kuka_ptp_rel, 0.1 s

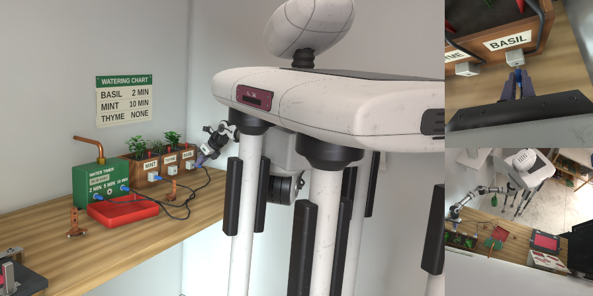R joints 42 86 -81 61 -86 59 -17, 996 -57 59, 51 35 -78, 55 -84 -1, 13. Torso joints 599. Base. Camera -657 545 554, 89 -38 -23, -38 -92 5

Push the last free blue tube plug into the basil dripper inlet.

PTP_REL {A1 -0.67, A2 0.04, A3 0.06, A4 -0.95, A5 0.10, A6 0.00, A7 -0.33}
GRIP(0.4)
